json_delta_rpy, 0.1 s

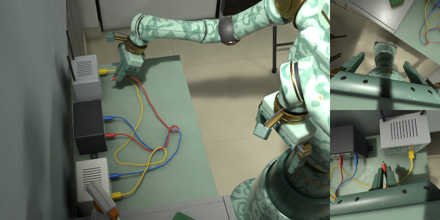R 486 -516 884, 49 -7 -87, -17 -98 -2, 12. L 341 70 1151, 0 0 -100, 0 -100 0, 110. Base. Camera 774 387 1893, -28 -55 -79, -89 46 0

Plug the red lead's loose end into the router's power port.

{"right": {"position": {"x": -0.7, "y": -11.2, "z": 0.7}, "rotation": {"roll": 0.0, "pitch": -0.2, "yaw": -2.1}, "grip": 0.00}}
